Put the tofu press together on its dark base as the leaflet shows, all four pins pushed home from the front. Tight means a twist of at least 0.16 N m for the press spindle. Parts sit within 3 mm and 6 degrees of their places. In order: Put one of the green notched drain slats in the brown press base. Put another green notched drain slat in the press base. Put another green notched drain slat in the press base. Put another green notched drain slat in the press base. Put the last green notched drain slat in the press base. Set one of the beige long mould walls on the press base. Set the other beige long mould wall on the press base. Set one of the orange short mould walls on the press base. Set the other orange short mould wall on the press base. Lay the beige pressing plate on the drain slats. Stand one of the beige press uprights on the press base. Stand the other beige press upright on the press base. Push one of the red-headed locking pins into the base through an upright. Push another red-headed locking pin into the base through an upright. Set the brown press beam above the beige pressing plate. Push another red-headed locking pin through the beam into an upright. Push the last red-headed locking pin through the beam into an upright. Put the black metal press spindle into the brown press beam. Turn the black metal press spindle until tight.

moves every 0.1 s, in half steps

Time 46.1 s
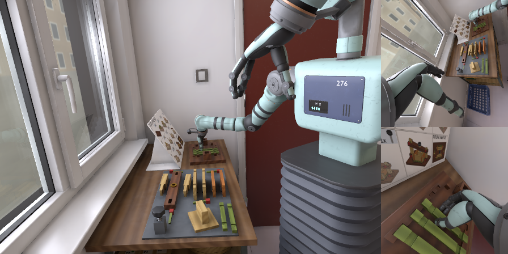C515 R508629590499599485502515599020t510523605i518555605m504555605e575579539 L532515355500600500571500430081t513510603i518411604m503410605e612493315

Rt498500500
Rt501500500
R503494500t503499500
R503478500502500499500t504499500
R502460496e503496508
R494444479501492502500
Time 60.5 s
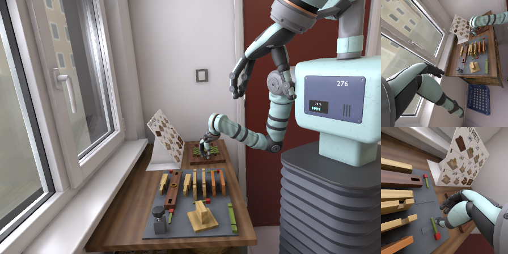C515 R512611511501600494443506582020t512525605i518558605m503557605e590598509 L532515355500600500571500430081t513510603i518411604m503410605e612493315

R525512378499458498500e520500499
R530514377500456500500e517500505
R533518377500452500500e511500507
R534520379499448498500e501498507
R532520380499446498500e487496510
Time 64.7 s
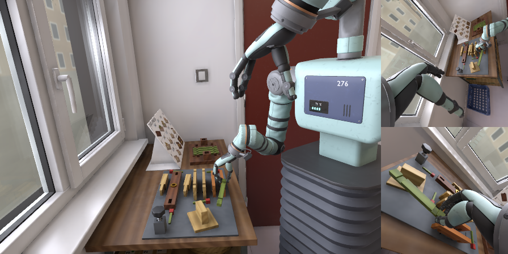C515 R524611460503600499404503528012t513527605i519551604m504551602e590599505 L532515355500600500571500430081t513510603i518411604m503410605e612493315

R469472612504552505500e520502489
R467482616504548502500e506500501
R465486617504546502500e498500501
R465486617505546503500e490500503
R467486616505544503500e482500507
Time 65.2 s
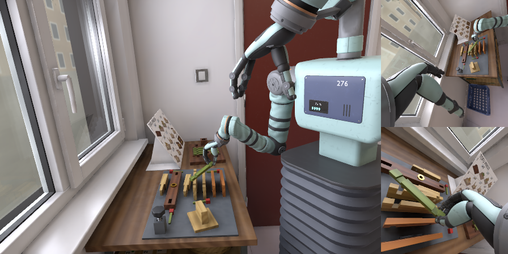C515 R515607492501600500426500567012t513527605i519551604m504551602e592599504 L532515355500600500571500430081t513510603i518411604m503410605e612493315

R470486616504540502500e476498511
R471486618504538502500e471496518
R472488619504536502500e470492526
R475490620504534502500e471488534
R483492621504532502500e477486541
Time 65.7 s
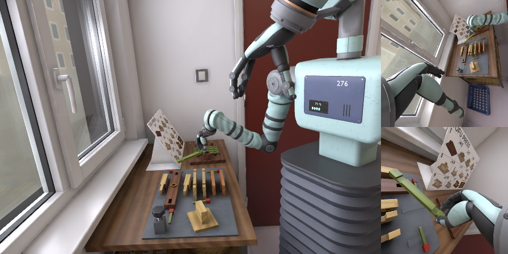C515 R507605524501600502452498588012t513527605i519551604m504551602e584597509 L532515355500600500571500430081t513510603i518411604m503410605e612493315

R489496621504530502500e483482549
R496500621504528502500e491480553
R505502622504526502500e499476557
R513508620504522502500e510474561
R522512618504520502500e519472559
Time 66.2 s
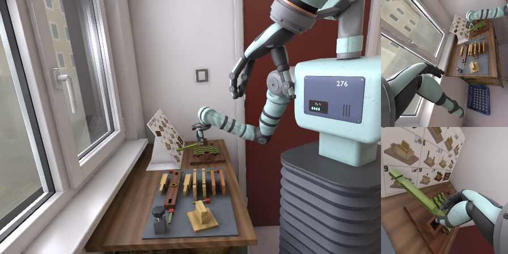C515 R508607557501600504475496597012t513527605i519551604m504551602e583592524 L532515355500600500571500430081t513510603i518411604m503410605e612494315

R535518615503520500500e529472556
R544522610503518500500
R552526607503514500500
R557528603501512502500
R556528599501510502500e542466540
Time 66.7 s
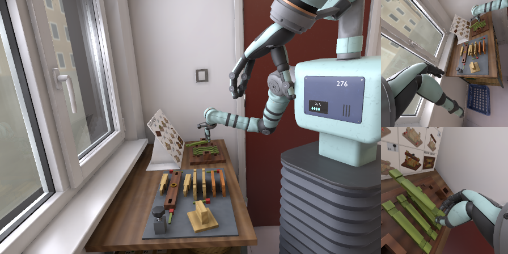C515 R521615587502600505489496599012t512527605i519551604m504551602e592584537 L532515355500600500571500430081t513510603i518411604m503410605e612494315

R553528593503508500500
R544524575
R534518555501502502500
R521514537501502502500
R515510522
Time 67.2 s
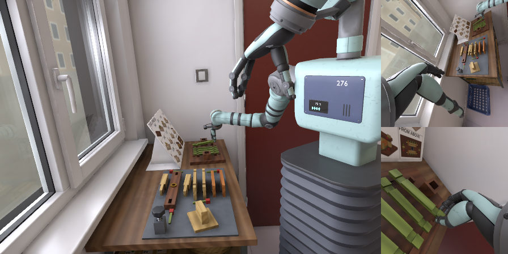C515 R530621603502600505492495600012t512527605i519551604m504551602e598578544 L532515355500600500571500430081t513510603i518411604m503410605e612494315

R509504511
R505498503
hold
hold
R501504502496504511500
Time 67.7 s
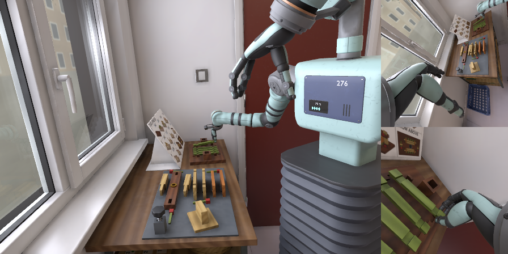C515 R531622604501600505493495600012t512527605i519551604m504551602e599577544 L532515355500600500571500430081t513510603i518411604m503410605e612494315

R501510502491506520500
R503506500494502515500
R503500500498500507500
hold
hold
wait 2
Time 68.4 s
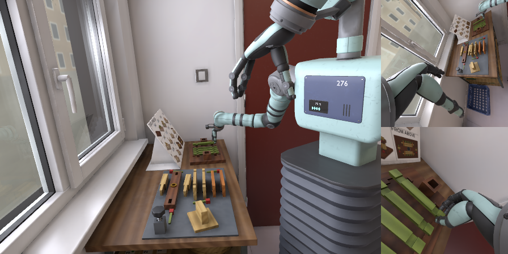C515 R530624604492600501495498600012t512527605i519551604m504551602e600578543 L532515355500600500571500430081t513510603i518411604m503410605e612494315

R502496499499500498500
R502500499
R503504500
R503506500
R502506499
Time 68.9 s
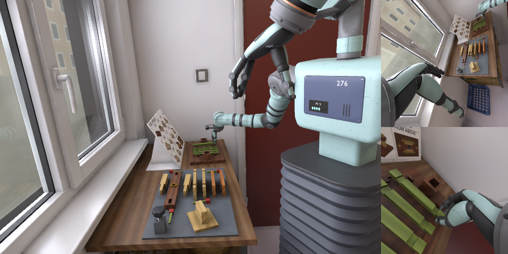C515 R530625604493600501495499600012t512527605i519551604m504551602e600578543 L532515355500600500571500430081t513510603i518411604m503410605e612494315

R503504498
R503504498
R503504500
R501502502
R500500500
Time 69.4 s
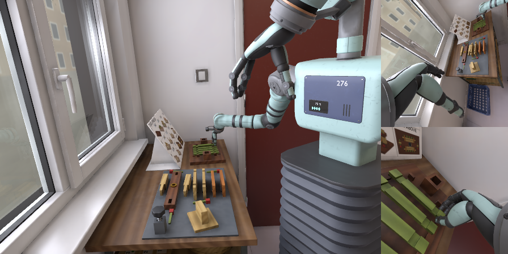C515 R530627604493600501495499600012t512527605i519551604m504551602e599579543 L532515355500600500571500430081t513510603i518411604m503410605e612494315

R499498498
R502498499501500502500
R503500498501500504500
hold
R503496498
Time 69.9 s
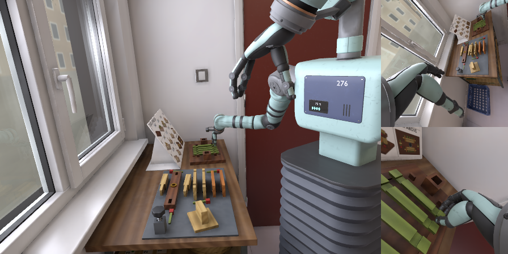C515 R530628604491600501495499600012t512527605i519551604m504551602e600579542 L532515355500600500571500430081t513510603i518411604m503410605e612494315

R503496498496500501500
R502498499492500499500
R503498500490500500500
R503498500490500500500
R503498500490500500500
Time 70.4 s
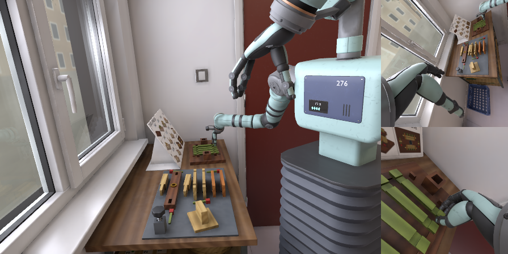C515 R530628604491599494495506600012t512527605i519552604m504551602e598578543 L532515355500600500571500430081t513510603i518411604m503410605e612494315

R501498502490500500500
R501498502490500500500
R501496502493500501500
R503496500496500501500
hold
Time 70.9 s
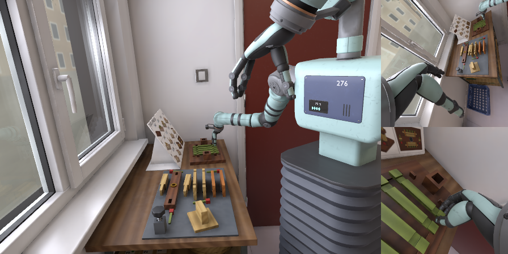C515 R530629605491599486495513599012t512527605i519551604m504551602e597577545 L532515355500600500571500430081t513510603i518411604m503410605e612494315

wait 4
R504498499
hold
R503498500
hold
hold
Rt499502499i500502500m500503500
Rt498495499i500503499m500503499
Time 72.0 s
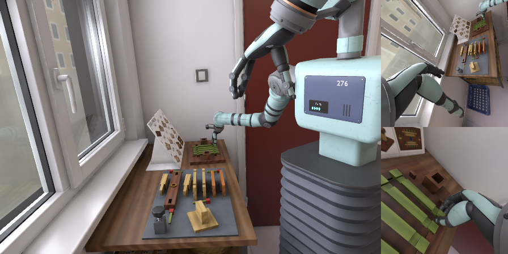C515 R530629605491599486495513599012t512527605i519552604m504552602e597577544 L532515355500600500571500430081t513510603i518411604m503410605e612494315

Rt499495499i499503499m501503499
Rt499494499i499503499m501503499
Rt499493500m500504500
Rt500493501i500504500
Rt501497502i501505501
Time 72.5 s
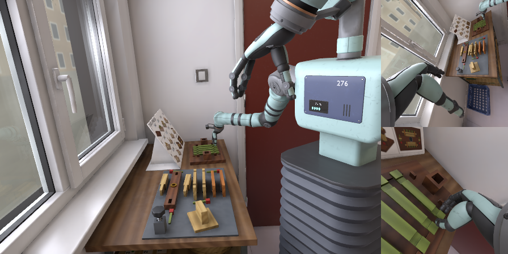C515 R530629605491599486495513599020t511523603i518552601m504557601e597577545 L532515355500600500571500430081t513510603i518411604m503410605e612494315

Rt502501502i502506502
Ri502507502
Rt502501501i503507501
Ri502507501
Rt501497500i501507501
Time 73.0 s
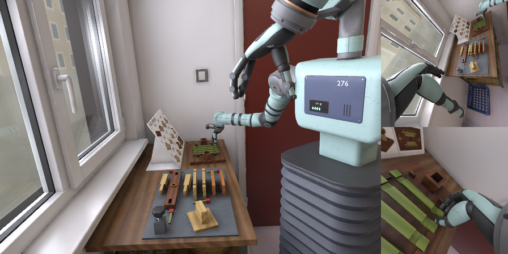C515 R531629604491599486495513599019t514526605i520556602m504558601e597577544 L532515355500600500571500430081t513510603i518411604m503410605e612494315

Rt500494500i500507501
Ri499507501
Rt499493500i498507501
Rt499491500i498506501
Rt499490501
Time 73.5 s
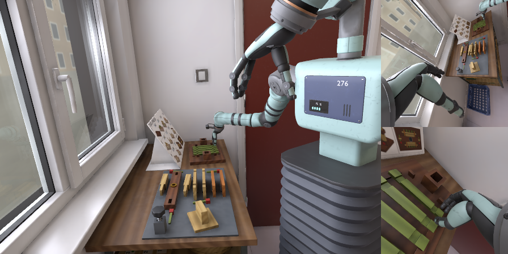C515 R531629605491599486495513599022t515524604i518560603m504558601e597577545 L532515355500600500571500430081t513510603i518411604m503410605e612494315

Rt498490501i501501501
Ri502496500
Rt497494502
Rt498498502i501497500
Rt498500501
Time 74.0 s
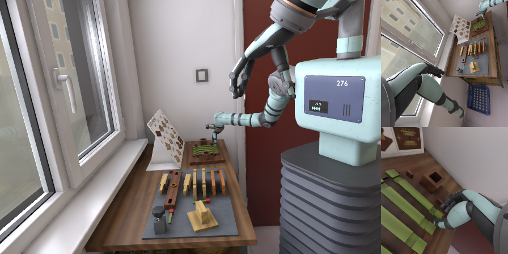C515 R531629605491599486495514599026t514520605i519559604m504558601e597577545 L532515355500600500571500430081t513510603i518411604m503410605e612494315

Ri500499500
Rt499499500i501500500
Ri500501500
Rt500498500
Ri500501500
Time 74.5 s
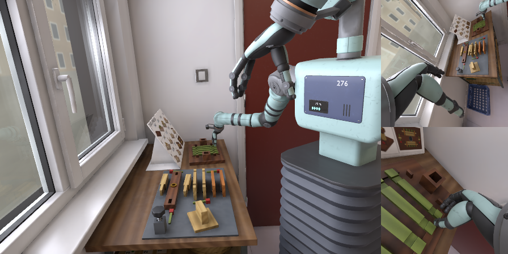C515 R530629605491599486495513599025t513521606i519559604m504558601e597577544 L532515355500600500571500430081t513510603i518411604m503410605e612494315

hold
Rt501498500
Rt501498501
hold
R502494499t498499501i501498500
R502480499i501497500e506492508
R501462494500498500500
R493458465502488499500
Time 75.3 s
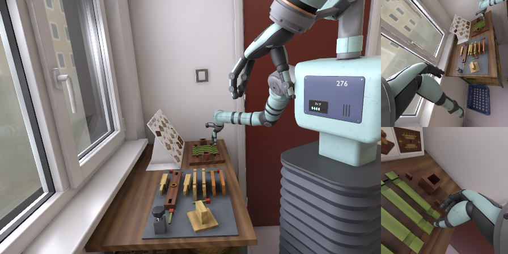C515 R530625604491599486495514599025t511520607i520557604m504558601e598576546 L531515355500600500571500430081t513510603i518411604m503410605e612494315

R484464431502476499500m500497501
R475474405500466497500
R470480388500458497500m499497501
R468484382502456499500m499497501
R469486381502456499500
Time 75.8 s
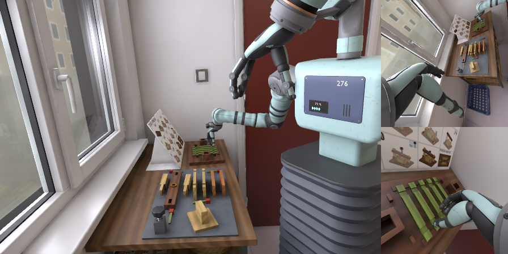C515 R523619578498599487463511592024t511520607i520557604m503554603e604579541 L532515355500600500571500430081t513510603i518411604m503410605e612494315

R468488380502456499500m500499501
R467488381500456500500
R468488382500456500500m500501502
R468486380502456499500e479506496
R468486380502456499500m500501501
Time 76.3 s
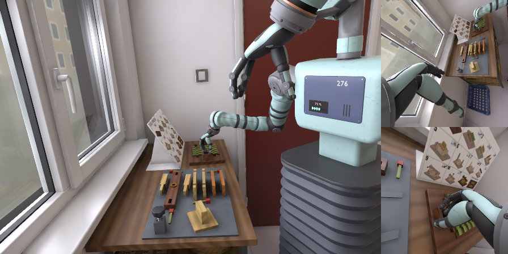C515 R514616546504599490429510570024t511519607i520557604m503554605e602582538 L532515355500600500571500430081t513510603i518411604m503410605e612494315

R467486381500456500500
R467486381500456500500
R469486381502456499500
R468486380503456500500
R468488380501456502500
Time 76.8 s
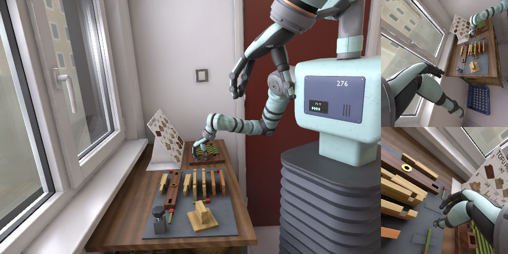C515 R504613513508600496407509535024t511519607i520557604m503554605e589586535 L532515355500600500571500430081t513510603i518411604m503410605e612493315

R469490384501456502500
R470492388501458502500
R476500409501466502500
R482510435498474501500
R491518463498484501500
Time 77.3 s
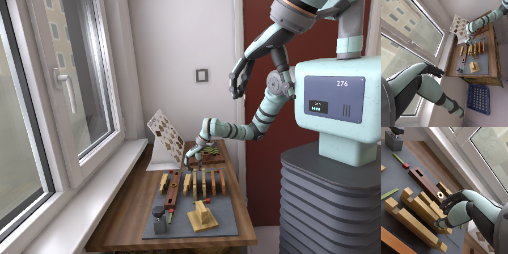C515 R497614486508600500400508502024t511519607i520557604m503554605e575588528 L532515355500600500571500430081t513510603i518411604m503410605e612493315

R498520484
R501512494
hold
hold
hold
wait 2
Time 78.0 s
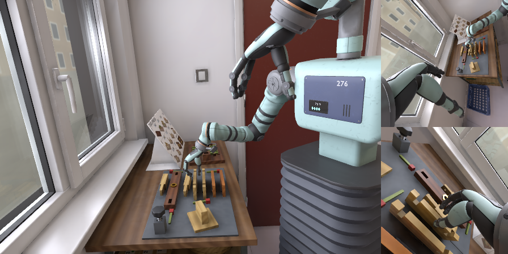C515 R496617484508600500400508499024t511519607i520557604m503554605e575588527 L532515355500600500571500430081t513510603i518411604m503410605e612493315

R500496503
hold
hold
R503512500
R503526500
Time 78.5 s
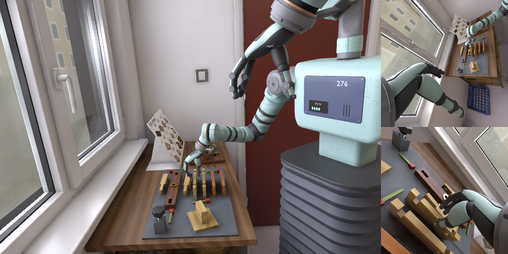C515 R496619484508600500400508499024t511519607i520557604m503554605e575588527 L532515355500600500571500430081t513510603i518411604m503410605e612493315

R503526500
R503520500
hold
hold
R502498499
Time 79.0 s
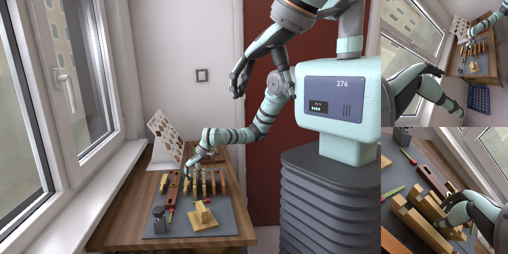C515 R496623484508600500400508499024t511519607i520557604m503554605e576589527 L532515355500600500571500430081t513510603i518411604m503410605e612493315

hold
Rt501514498i498496501m500495501
Rt502519496i498491497m500491496
Rt502519495i498491497m500491496
Rt503519493i499491496m501491495
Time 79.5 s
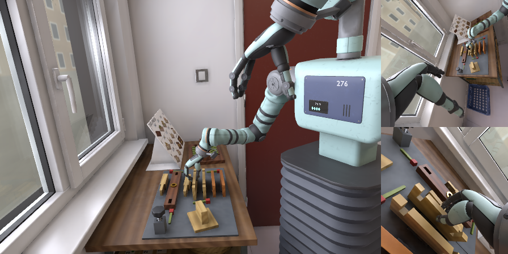C515 R496623484508600500400508499008t512530605i518551602m503550604e576589527 L532515355500600500571500430081t513510603i518411604m503410605e612493315

Rt502519492i499491496m501491495
hold
hold
hold
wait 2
R501478502
